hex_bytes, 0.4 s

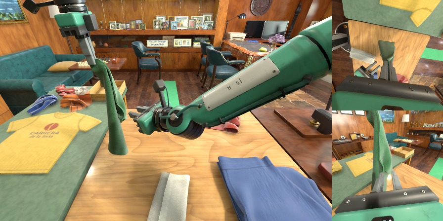R -100 275 427, -70 28 65, 64 -16 75, 23. L -222 115 467, 10 99 4, -1 -4 100, 3. Base. Head 0 32. Camera 1325, 0 53 85, 100 0 0

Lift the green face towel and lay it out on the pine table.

82773689D62A84A81DD12809800801800800800FFF800800800800800
